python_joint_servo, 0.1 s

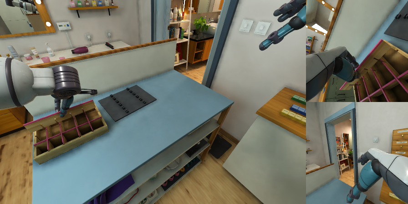R joints 81 53 -12 133 42 -91 77, 680 -278 1328, 62 38 -69, 77 -48 42, 119, tips 21 -14 152, 30 130 154, 6 130 155. L joints 141 69 -126 121 50 -99 86, 612 494 969, -25 36 -90, -74 -67 -6, 0, tips 22 -50 153, 30 -68 154, 6 -69 155. Torso joints 433. Base. Camera 223 11 1397, 77 10 -63, 13 -99 0
right.servo_j([1.407, 0.919, -0.215, 2.318, 0.731, -1.586, 1.346])
right.gripper.move(0.119)
right.move_thumb(0.021, -0.014, 0.152)
right.move_index(0.030, 0.130, 0.154)
right.move_middle(0.006, 0.130, 0.155)
left.servo_j([2.464, 1.206, -2.197, 2.108, 0.874, -1.728, 1.497])
left.gripper.move(0.000)
left.move_thumb(0.022, -0.050, 0.153)
left.move_index(0.030, -0.068, 0.154)
left.move_middle(0.006, -0.069, 0.155)
torso.move(0.433)
base.move(0.000, 0.000, 0.000)

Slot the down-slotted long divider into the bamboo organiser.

left.servo_j([2.457, 1.195, -2.199, 2.108, 0.876, -1.728, 1.486])
left.move_thumb(0.023, -0.068, 0.146)
left.move_index(0.029, -0.058, 0.150)
left.move_middle(0.007, -0.062, 0.152)
